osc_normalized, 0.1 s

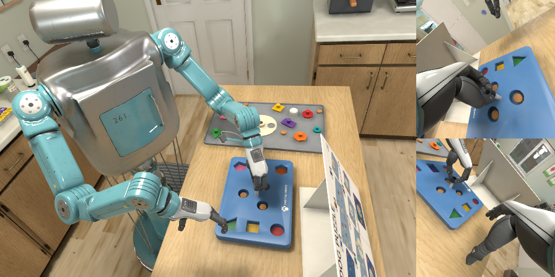R 542 -74 162, 0 0 -100, 70 71 0, 96, tips 15 -12 123, 21 106 124, 4 106 125. L 518 175 92, 0 -2 -100, -91 42 -1, 11, tips 15 -33 124, 24 -59 125, 7 -59 125. Base. Camera 931 -263 883, -60 41 -68, 66 74 -14

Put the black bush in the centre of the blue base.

[0.000, 0.000, 0.000, 0.000, 0.000, 0.000, -1.00, 0.000, 0.000, 0.000, 0.000, 0.000, 0.000, 0.000, 0.000, 0.000, 0.000, 0.000, -0.002, 0.000, 0.000, 0.000, 1.00, 0.000, 0.000, 0.000, 0.000, 0.000, 0.000, 0.000, 0.000, 0.000, 0.000, 0.000, 0.000]
